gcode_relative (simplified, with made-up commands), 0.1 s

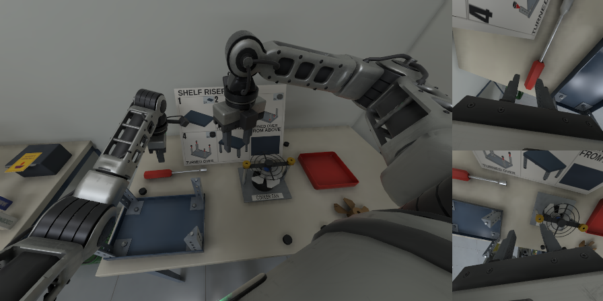R 369 -192 220, 0 0 -100, 9 -100 0, 50. L 545 14 101, 11 15 -98, -98 20 -8, 33. Base. Head -26 46. Camera 113 -35 500, 63 -30 -72, -44 -90 0

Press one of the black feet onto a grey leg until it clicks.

T2 G91 G1 X-3.2 Y15.2 Z-1.2 A1.9 B0.5 C1.8 S32.9
